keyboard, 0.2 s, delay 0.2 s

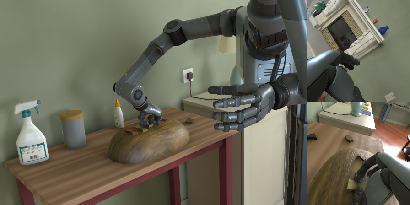R -60 558 1482, -20 94 28, 91 6 42, 2, tips 16 32 108, 25 55 109, 6 45 65, -14 42 57. L 116 228 732, -100 -3 5, 6 -7 100, 96, tips 17 13 122, 29 -106 123, 6 -107 125, -18 -107 121. Base. Camera 649, -2 29 96, 100 7 0

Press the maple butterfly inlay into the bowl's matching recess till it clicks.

R> a1 f5 w1 x2 thumb 1 4 -2 index 0 -3 -2 ring 0 0 -1
